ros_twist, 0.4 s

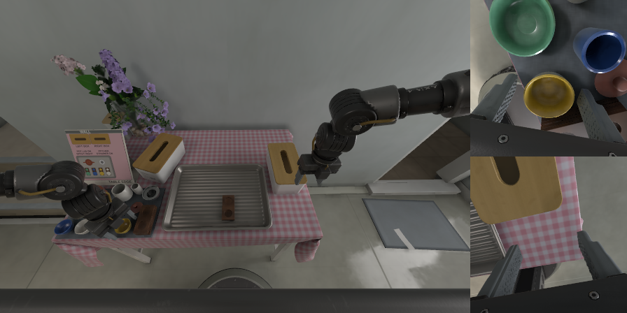R 451 -257 162, 0 0 -100, 4 -100 0, 68. L 337 408 32, 0 0 -100, 87 -50 0, 74. Base. Head 0 50. Camera 127 0 678, 64 0 -77, 0 -100 0

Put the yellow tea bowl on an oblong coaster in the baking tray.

right_twist: {linear: {x: 0.000, y: 0.000, z: 0.000}, angular: {x: 0.00, y: 0.00, z: 0.00}}
right_gripper: {position: 0.068}
left_twist: {linear: {x: 0.000, y: -0.001, z: -0.001}, angular: {x: 0.00, y: 0.00, z: 0.00}}
left_gripper: {position: 0.036}
cmd_vel: {linear: {x: 0.000, y: 0.000}, angular: {z: 0.000}}
head: {pan: 0.00, tilt: 0.00}
